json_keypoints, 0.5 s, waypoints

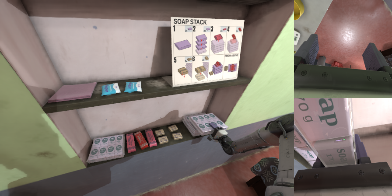R 273 -771 116, 87 -50 0, 0 0 100, 40. L 485 389 409, 0 0 -100, 0 -100 0, 94. Head -42 33. Camera 226 -59 715, 62 -57 -55, -67 -74 0
{"right": {"points": [168.3, -711.4, 116.5, 272.5, -770.7, 86.0, 272.7, -770.9, 145.9]}, "left": {"points": [485.3, 388.6, 529.2, 485.3, 331.7, 409.2, 485.2, 445.7, 409.3]}, "head": [-0.740, 0.576]}

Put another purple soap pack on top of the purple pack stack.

{"right": {"points": [167.6, -711.6, 102.3, 272.3, -770.0, 57.0, 272.5, -770.2, 147.0]}, "left": {"points": [485.7, 387.5, 529.0, 485.8, 330.5, 409.0, 485.7, 444.5, 409.0]}}
